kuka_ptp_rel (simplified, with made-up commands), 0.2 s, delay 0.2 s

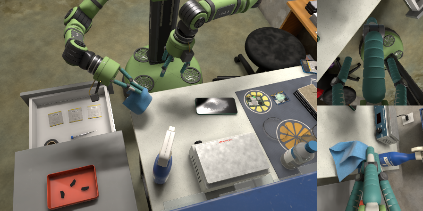R joints 25 51 -2 91 -76 69 39, 560 -284 379, 53 76 -38, 22 31 93, 4. L joints 95 -7 -84 64 96 -85 52, 478 -155 364, 0 -21 -98, -34 -92 20, 83. Torso joints 560. Camera 1010 -369 1051, -48 17 -86, 25 97 5

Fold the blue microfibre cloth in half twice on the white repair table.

R: PTP_REL {A1 -6.34, A2 1.97, A3 2.16, A4 6.87, A5 -8.46, A6 -7.95, A7 11.22}
R: GRIP(0.0)
L: PTP_REL {A1 0.01, A2 0.10, A3 0.01, A4 0.18, A5 0.00, A6 0.01, A7 0.08}
